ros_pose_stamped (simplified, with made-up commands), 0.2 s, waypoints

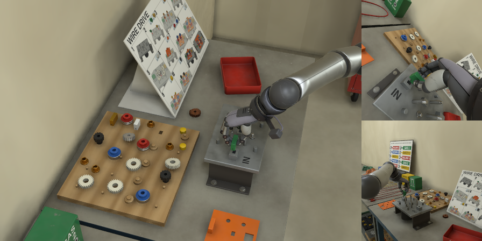R 444 -249 144, 2 1 -100, 99 -14 2, 7, tips 12 29 104, 20 49 105, 5 48 105, -8 36 47. Base. Camera 503 636 1075, 7 -71 -70, -100 -10 1
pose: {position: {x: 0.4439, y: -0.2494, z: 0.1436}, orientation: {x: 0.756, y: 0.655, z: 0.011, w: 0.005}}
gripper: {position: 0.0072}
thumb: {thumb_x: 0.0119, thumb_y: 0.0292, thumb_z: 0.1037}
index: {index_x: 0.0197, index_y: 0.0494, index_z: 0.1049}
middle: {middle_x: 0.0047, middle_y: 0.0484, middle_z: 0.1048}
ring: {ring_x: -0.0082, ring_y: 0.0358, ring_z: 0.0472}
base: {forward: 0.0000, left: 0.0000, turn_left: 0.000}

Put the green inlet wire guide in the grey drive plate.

pose: {position: {x: 0.4439, y: -0.2494, z: 0.1336}, orientation: {x: 0.753, y: 0.657, z: 0.015, w: 0.006}}
gripper: {position: 0.0000}
thumb: {thumb_x: 0.0133, thumb_y: 0.0432, thumb_z: 0.0987}
index: {index_x: 0.0187, index_y: 0.0429, index_z: 0.1027}
middle: {middle_x: 0.0045, middle_y: 0.0412, middle_z: 0.1015}
ring: {ring_x: -0.0082, ring_y: 0.0344, ring_z: 0.0479}
base: {forward: 0.0001, left: -0.0001, turn_left: -0.001}
